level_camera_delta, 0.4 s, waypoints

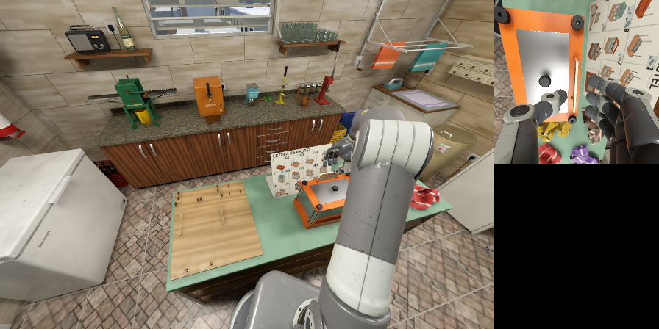R 442 609 578, -3 99 10, -23 -11 97, 32, tips 0 -28 176, 30 27 178, 0 27 178, -30 27 179. Base. Camera 936, 0 72 70, 100 0 0

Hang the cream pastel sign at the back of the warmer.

R471456430493500498518t500490500i500509500m500508500r500508500 B500500500
